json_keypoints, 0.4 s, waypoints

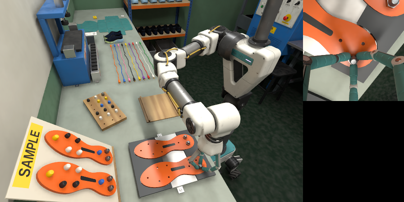R 445 249 876, 0 0 -100, -99 16 0, 12, tips 0 -12 199, 11 6 200, -11 7 199. Base. Camera 777 452 1529, -34 -66 -67, -90 44 2
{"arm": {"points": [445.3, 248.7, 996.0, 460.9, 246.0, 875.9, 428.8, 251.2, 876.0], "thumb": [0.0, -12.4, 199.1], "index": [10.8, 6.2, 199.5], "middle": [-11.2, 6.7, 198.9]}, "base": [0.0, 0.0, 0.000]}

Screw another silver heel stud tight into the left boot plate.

{"arm": {"points": [445.1, 247.7, 995.8, 448.2, 238.9, 875.8, 441.2, 257.6, 875.9], "thumb": [0.0, 0.8, 194.8], "index": [-7.7, -4.6, 191.8], "middle": [5.1, -3.1, 192.3]}, "base": [0.0, 0.2, 0.000]}
